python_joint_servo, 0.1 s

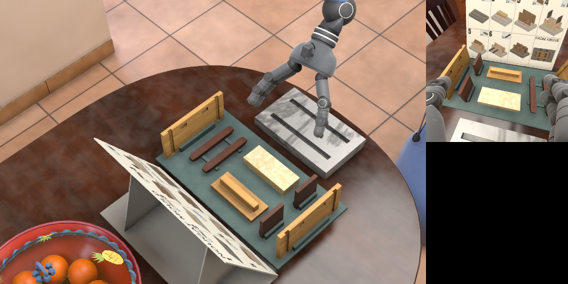R joints 108 28 -125 122 -25 -42 -133, 798 55 200, 69 42 -59, 49 -87 -5, 152, tips 0 -89 177, 15 89 178, -15 89 178. Torso joints 663. Camera 1317 983 1469, -21 -58 -79, -92 39 -5
arm.servo_j([1.892, 0.493, -2.177, 2.126, -0.428, -0.739, -2.322])
arm.gripper.move(0.152)
arm.move_thumb(0.000, -0.089, 0.177)
arm.move_index(0.015, 0.089, 0.178)
arm.move_middle(-0.015, 0.089, 0.178)
torso.move(0.663)

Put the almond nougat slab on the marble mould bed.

arm.servo_j([1.874, 0.375, -2.177, 2.058, -0.645, -0.763, -2.124])
arm.move_thumb(0.000, -0.090, 0.177)
